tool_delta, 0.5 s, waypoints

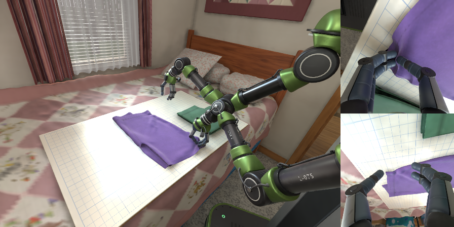R 16 471 976, -15 98 -15, 63 -2 -77, 60, tips 0 -39 145, 12 38 147, -12 38 147. L 204 584 662, 2 100 0, -97 2 23, 0, tips 0 7 141, 12 -10 144, -12 -9 144. Base. Camera 614, 5 53 85, 100 -9 0

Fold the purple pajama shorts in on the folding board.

R500499501500500500501t500500500i500500500m500500500 L501506503500500500500t500481490i500517493m500517493 B500500500
